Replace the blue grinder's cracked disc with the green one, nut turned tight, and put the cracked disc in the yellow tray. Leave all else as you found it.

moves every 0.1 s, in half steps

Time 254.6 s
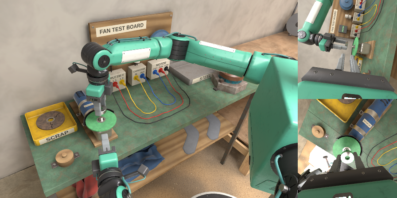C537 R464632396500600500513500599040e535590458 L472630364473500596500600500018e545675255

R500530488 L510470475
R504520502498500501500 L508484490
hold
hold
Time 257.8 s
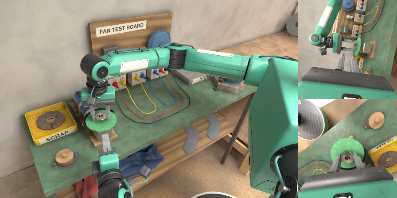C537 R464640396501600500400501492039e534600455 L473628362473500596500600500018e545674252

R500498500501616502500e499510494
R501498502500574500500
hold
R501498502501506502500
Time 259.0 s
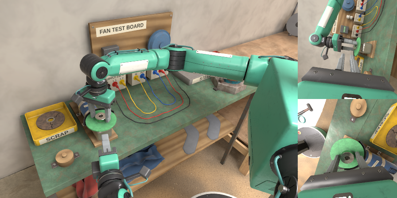C537 R463640396501600501404500529052e534602455 L473628362473500596500600500018e545674252

R503498501500408500500
R503498501500386500500e502488503
R504498502500382500500
R503496501499380498500
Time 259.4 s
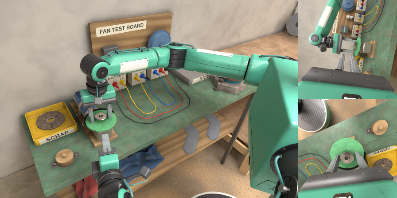C537 R463640396500600501413501450052e534600455 L473628362473500596500600500018e545674252

R503498501499380498500
R503498501500380500500e501492502
R504498502500382500500
R503496501500382500500
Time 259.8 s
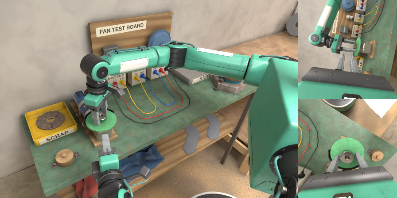C537 R464640396501600501482501402052e534599456 L473628362473500596500600500018e545674252

R503498501499380498500e498492497
R503498501500380500500
R501496502500382500500
R503498501500382500500e498496497
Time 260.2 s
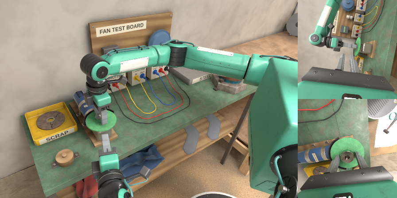C537 R463640396500600500555500417052e534597456 L473628362473500596500600500018e545674252

R503498501500380500500
R503498501500380500500
R503496501500382500500e499492498
R503498501500382500500
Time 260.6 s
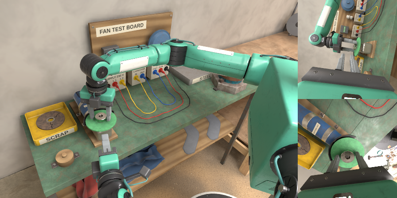C537 R463640396500600500600500500052e534596456 L473628362473500596500600500018e545674252

R504498502500380500500
R503500501500380500500
R503498501500380500500e499496498
R503498501500382500500
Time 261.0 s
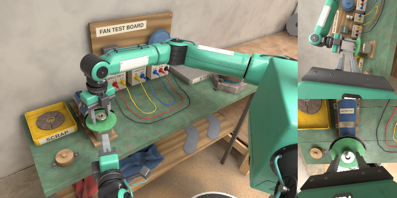C537 R463640396500600500564499577052e534595456 L473628362473500596500600500018e545674252

R503496501500382500500
R503496501500380500500e499492498
R503498501500388500476
R504496502500430500500
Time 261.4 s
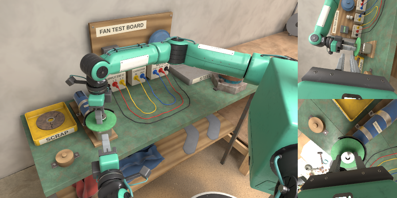C537 R463640396500600501495499600043e534594456 L473628362473500596500600500018e545674252

R503498501500474500500
hold
R502498499500508500500
R503498501500548500500
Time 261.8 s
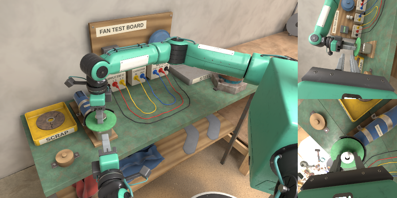C537 R463640396501600501489499599040e534594456 L473628362473500596500600500018e545674252

R502498499498594501500
R503498498498616501500e500500500
R503498498500620500500
R503498498500620500500
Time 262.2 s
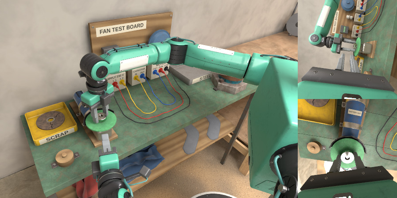C537 R464640396501600500566499575040e534594456 L473628362473500596500600500018e545674252

R503498498499620503500
R503498498501620502500e497502495
R502498496500620500500
R501498497498620501500
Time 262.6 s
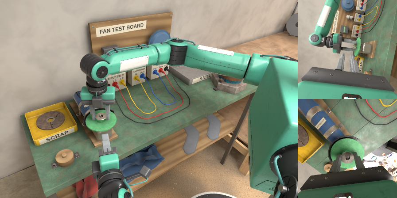C537 R464640397501600501600499498040e534595456 L473628362473500596500600500018e545674252

R501498497499620503500
R501498497499620503500e498504497
R501498497499620503500
R501498497499620503500
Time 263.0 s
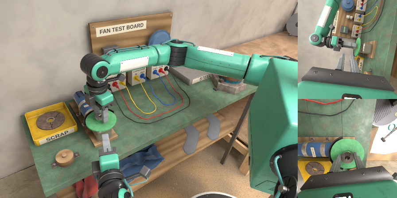C537 R464640396501600500563499422040e534597456 L473628362473500596500600500018e545674252

R501498497499622503500e498506497
R499498498501620502500
R499498498501620502500
R499498498501620502500e501506497
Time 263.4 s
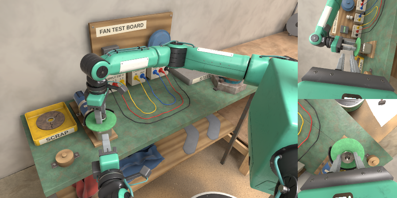C537 R464640396501600500492500400040e534598455 L473628362473500596500600500018e545674252

R499498498501620502500
R500498500501620502500
R500498500501622502500e496506493
R500498500501622502500
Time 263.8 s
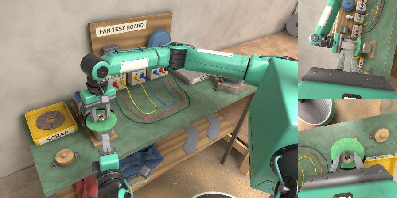C537 R464640396501600500413501452040e534600455 L473628362473500596500600500018e545674252

R500498500501620502500
R500498500501620502500e500508496
R500498500501614502500
R502498499500572500500
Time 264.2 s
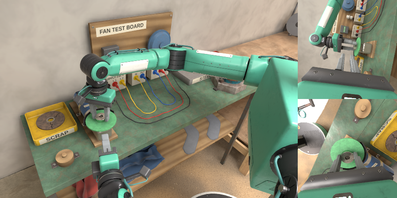C537 R464640396501600501405501530040e534601455 L473628362473500596500600500018e545674252

R502498499500528500500
hold
hold
R503498501498500501512
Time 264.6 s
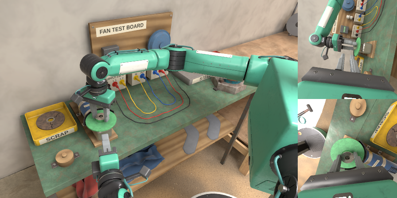C537 R464640396501600501406501535042e534602454 L473628362473500596500600500018e545674252

hold
hold
hold
R501498502500492500500
R501498502500452500500
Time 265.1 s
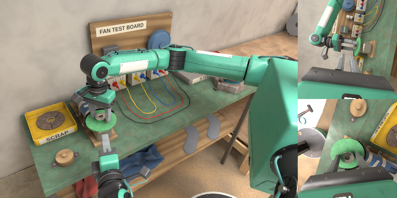C537 R464640396501600500406501535052e534602455 L473628362473500596500600500018e545674252

R503498501500408500500e501488502
R504498502500386500500
R504498502500382500500
R503498501500382500500
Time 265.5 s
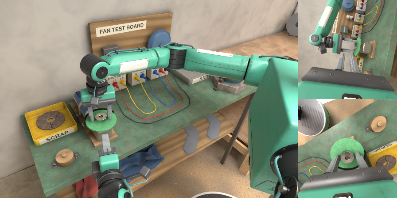C537 R464640396501600500405501470052e534600455 L473628362473500596500600500018e545674252

R503498501500380500500e500492500
R503496501500380500500
R503496501500382500500
R503498501499382498500e498490497
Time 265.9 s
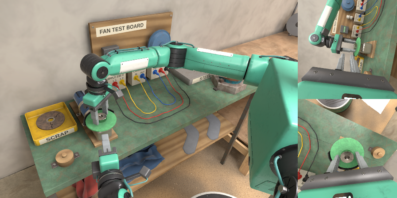C537 R464640396500600501462501408052e534599455 L473628362473500596500600500018e545674252

R503500501500380500500
R501498502500380500500
R503498501500380500500
R503498501500382500500e500490500
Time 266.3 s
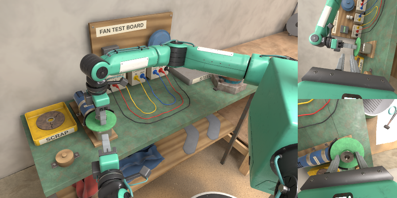C537 R463640396501600500546500411052e534598456 L473628362473500596500600500018e545674252

R504498502500382500500
R504496502500380500500
R503498501500380500500
R503498501500382500500
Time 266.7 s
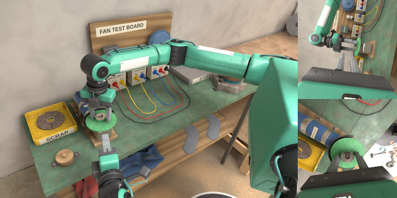C537 R464640396500600500599500489052e534596456 L473628362473500596500600500018e545674252

R503498501500382500500e499494498
R503498501500380500500
R503498501500380500500
R503500501500382500500e499496498
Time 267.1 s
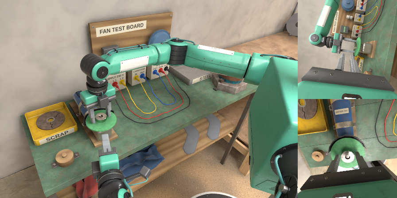C537 R464640396500600500579499561052e534595456 L473628362473500596500600500018e545674252

R501498502500382500500
R501496502500380500500
R503496501500388500476
R506498501500430500500
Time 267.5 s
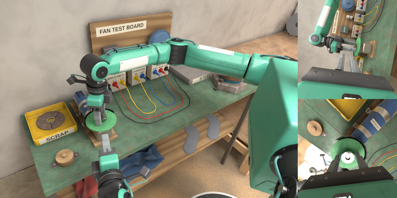C537 R463640396501600500505500600051e534595456 L473628362473500596500600500018e545674252

R503498501500474500500
hold
R504498500498508501500
R504498500500548500500e499496498
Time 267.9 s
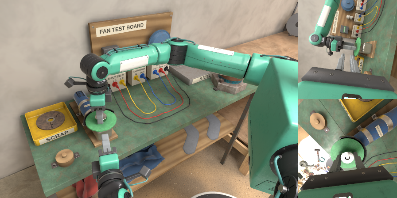C537 R463640396500600501486500599040e534595456 L473628362473500596500600500018e545674252

R504498500500592500500
R503498498498616501500
R503498498500620500500e501504497
R503498498500622500500
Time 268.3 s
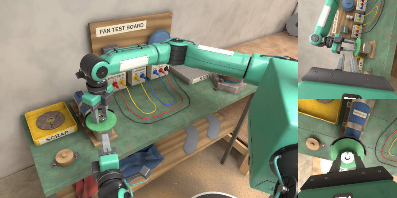C537 R463640396501600501557499582040e534595456 L473628362473500596500600500018e545674252

R503498498498622501500
R503498498501620502500e497502495
R502498496501620502500
R502498496499622503500
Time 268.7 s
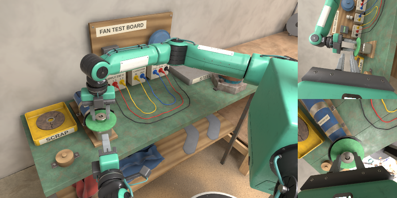C537 R464640397501600501598499521040e534595456 L473628362473500596500600500018e545674252

R502498496499622503500
R501498497499622503500e497504495
R501498497499620503500
R501498497499620503500
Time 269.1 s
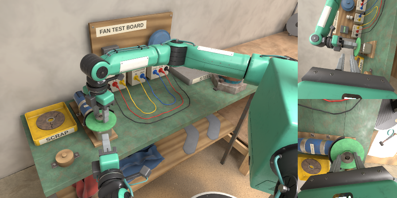C537 R464640397501600501571499430040e534597456 L473628362473500596500600500018e545674252

R501498497499622503500e499502498
R499498498502622503500
R499498498502622503500
R499498498501622502500
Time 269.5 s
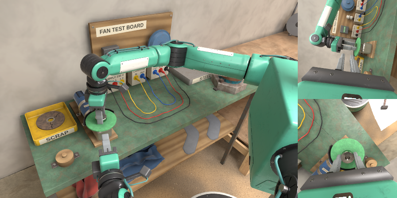C537 R464640396501600500492500400040e534598456 L473628362473500596500600500018e545674252

R499498498501622502500e500506496
R499498498501620502500 Le499504506
R500498500501620502500
R500498500501622502500e497504495
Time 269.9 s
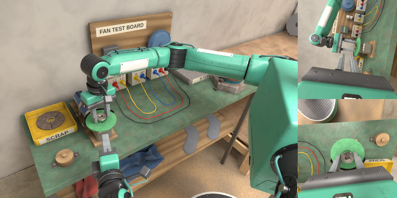C537 R464640396501600500419501442040e534600455 L473628362473500596500600500018e545674252

R500498500501622502500
R500498500501622502500
R501498502501614502500
R501498502501574502500
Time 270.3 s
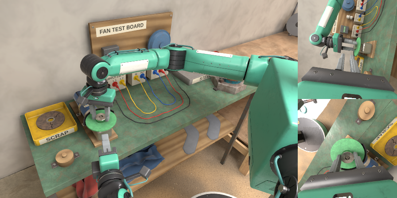C537 R464640396501600500403501523040e534602455 L473628362473500596500600500018e545674252

hold
hold
hold
hold
R503498501500500500512
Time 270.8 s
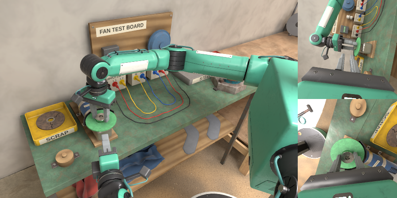C537 R464640396501600500406501535040e534602455 L473628362473500596500600500018e545674252

hold
hold
hold
R503498501501492502500
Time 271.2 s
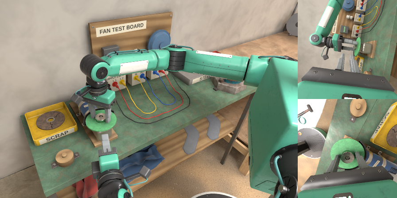C537 R464640396501600500406501534052e534602454 L473628362473500596500600500018e545674252

R503498501500452500500e500490500
R503498501500408500500
R502498503500386500500
R503498501500382500500
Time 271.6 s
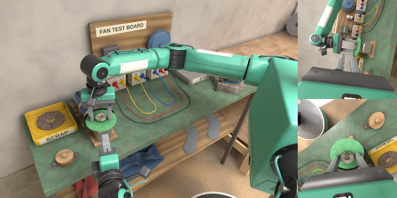C537 R464640396500600501405501470052e534601455 L473628362473500596500600500018e545674252

R503496501499382498500e500488500
R503498501499382498500
R502498503500382500500
R503498501500380500500
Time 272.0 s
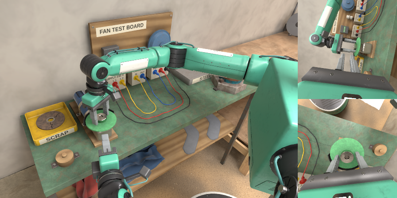C537 R463640396501600501461501408052e534599455 L473628362473500596500600500018e545674252

R503498501500380500500e499494498
R503498501500380500500
R503498501500382500500e500492500
R503498501500382500500
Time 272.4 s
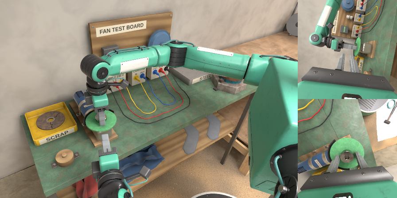C537 R464641396500600501546500411052e534598456 L473628362473500596500600500018e545674252

R503496501500380500500
R503496501499380498500e497494495
R504498502500382500500
R503498501500382500500
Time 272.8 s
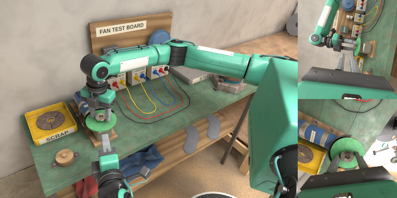C537 R463640396501600500595500468052e534596456 L473628362473500596500600500018e545675252

R503500501500380500500e498494497
R503498501500380500500
R502498503500380500500
R503498501500380500500
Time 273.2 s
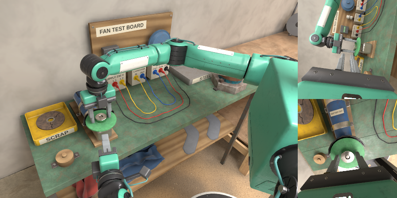C537 R463640396501600500579499561052e534596456 L473628362473500596500600500018e545674252

R503498501500382500500e498494497
R503498501500382500500
R503496501500380500500
R503498501500388500476
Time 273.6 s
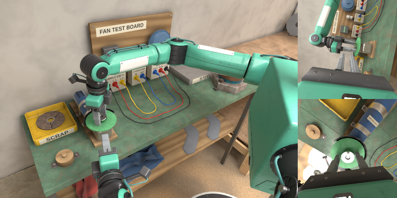C537 R463640396501600501505499600052e534595456 L473628362473500596500600500018e545674252

R503498501500430500500e499496498
R504498502500474500500
hold
R504498500498508501500
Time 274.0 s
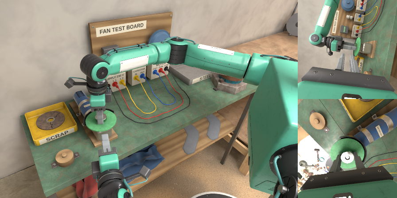C537 R463640396500600501484499599040e534594456 L473628362473500596500600500018e545675252

R504498500498546501500
R504498500500586500500
R503498498500608500500e496500493
R503498498500612500500
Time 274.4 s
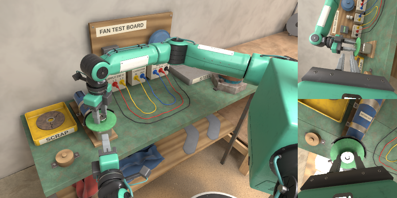C537 R463640396500600501543499590040e534595456 L473628362473500596500600500018e545675252

R503498498498614501500
R503498498498614501500
R503498498498614501500e498504497
R502498496498614501500
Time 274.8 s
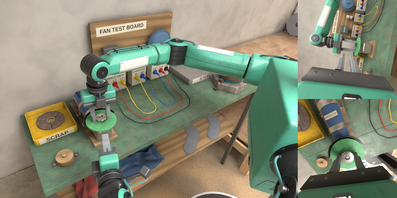C537 R464640397501600501595499530040e534595456 L473628362473500596500600500018e545674252

R502498496499614503500
R502498496499612503500e498504497
R501498497499612503500
R501498497498614501500
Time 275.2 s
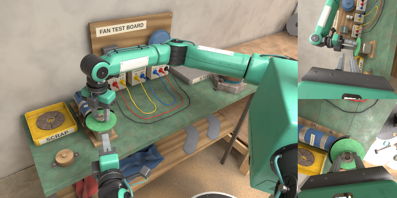C537 R464640397501600501588499452040e534596456 L473628362473500596500600500018e545674252

R501498497499614503500
R501498497499614503500e498504497
R501498497499614503500
R499498498499614503500
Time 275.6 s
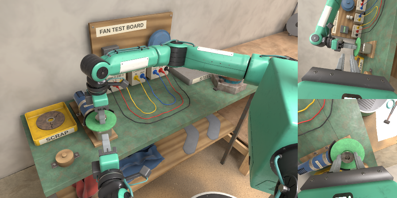C537 R464641396501600500525500403040e534597456 L473628362473500596500600500018e545674252

R499498498501614502500e500508496
R499498498501614502500
R499498498501614502500e501502497
R500498500501610502500
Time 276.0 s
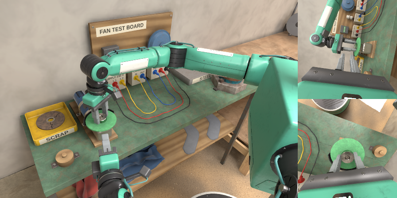C537 R464641396501600500447501415040e534599455 L473628362473500596500600500018e545674252

R500498500501592502500
R502498499501568502500
R502498499501540502500
hold
